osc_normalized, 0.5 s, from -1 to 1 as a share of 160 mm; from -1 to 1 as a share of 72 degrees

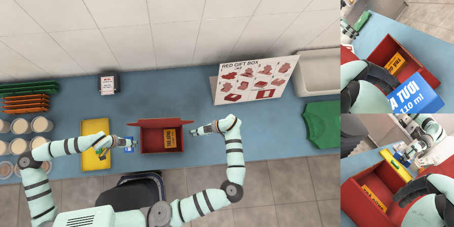R 445 -448 952, 0 26 -97, 1 97 26, 53, tips 13 6 104, 18 72 106, 3 72 106. L 431 -79 930, 1 0 -100, 8 100 1, 42, tips 13 -9 104, 18 -64 105, 3 -65 105. Base. Camera 343 -296 1990, 21 -2 -98, -12 -99 0

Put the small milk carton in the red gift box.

[0.000, -0.002, 0.000, 0.000, 0.000, 0.000, -0.30, 0.000, 0.000, 0.000, 0.000, 0.000, 0.000, 0.000, 0.000, 0.000, 0.130, -0.746, -0.119, -0.001, -0.023, 0.001, 0.32, 0.000, 0.000, 0.000, 0.000, 0.000, 0.000, 0.000, 0.000, 0.000, 0.000, 0.000, 0.000]
